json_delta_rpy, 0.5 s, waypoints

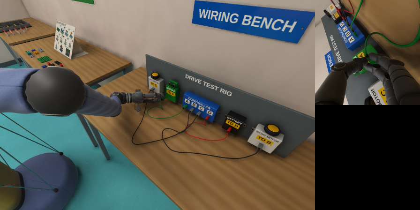R 948 -450 74, 88 -47 -11, 22 60 -76, 0, tips 0 -10 176, 15 12 178, -15 1 174. Base. Camera 501 -992 648, 45 58 -67, 78 -62 -1

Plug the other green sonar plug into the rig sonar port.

{"arm": {"position": {"x": 9.6, "y": -20.1, "z": -5.8}, "rotation": {"roll": 1.1, "pitch": -0.2, "yaw": 1.6}, "thumb": {"thumb_x": 0.0, "thumb_y": 11.0, "thumb_z": -5.0}, "index": {"index_x": 0.0, "index_y": -19.9, "index_z": -9.9}, "middle": {"middle_x": 0.0, "middle_y": -2.2, "middle_z": -1.4}}, "base": {"forward": -0.1, "left": 0.0, "turn_left": 0.0}}
